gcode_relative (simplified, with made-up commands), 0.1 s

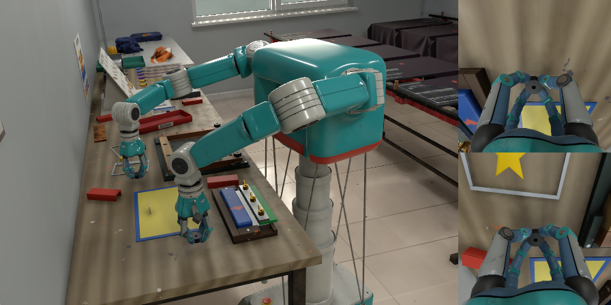R 567 -209 31, 0 0 -100, -52 85 0, 21, tips 0 -15 123, 17 0 122, 0 19 123, -17 0 123. L 523 236 35, 0 1 -100, 83 55 1, 21, tips 0 16 122, 18 0 123, 0 -18 122, -16 0 123. Base. Camera 792 1111 672, -36 -84 -41, -90 42 -6

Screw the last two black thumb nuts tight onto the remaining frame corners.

T1 G91 G1 X0.1 Y-0.6 Z14.8 A-0.1 B0.1 C1.8 S5.8
T2 G91 G1 X-0.4 Y-1.9 Z22.2 A-0.1 B-0.1 C2.0 S6.0
